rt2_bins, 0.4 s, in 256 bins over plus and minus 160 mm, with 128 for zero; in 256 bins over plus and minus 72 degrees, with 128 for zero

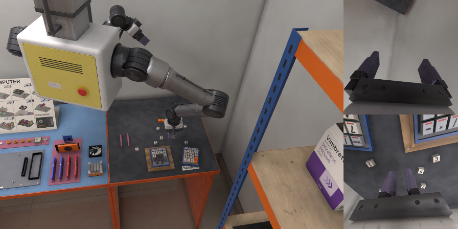R 263 -354 58, 0 0 -100, -38 92 0, 25. L 456 -118 517, 42 -53 -74, 78 62 -1, 94. Base. Camera -838 -524 1298, 71 12 -70, 23 -97 7

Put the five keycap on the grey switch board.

0 199 99 125 127 128 126 187 128 128 128 128 128 128 0 128 128 128
